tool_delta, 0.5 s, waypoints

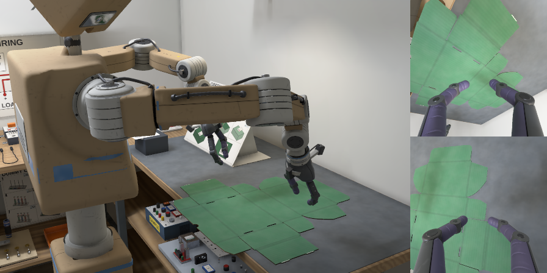R 259 543 1141, 20 90 39, 54 23 -81, 37, tips 0 -29 146, 0 25 146. L 45 517 1387, 32 95 -4, 35 -8 93, 37, tips 0 28 146, 0 -25 146. Base. Camera 659, -1 30 95, 100 2 0

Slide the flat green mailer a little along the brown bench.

R500500500500500500506t500498501i500505501 L505571528500488424507t500502500i500495501
